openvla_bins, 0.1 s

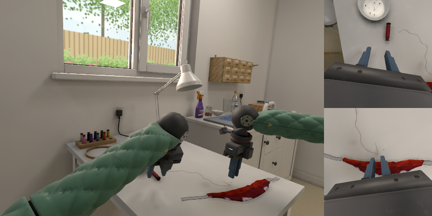R 259 236 719, -11 97 21, 76 -6 65, 16. L -18 216 665, -22 77 59, 93 0 36, 40. Camera 380, 6 -99 -16

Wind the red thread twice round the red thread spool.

127 133 129 124 130 125 37 129 131 139 128 121 127 93
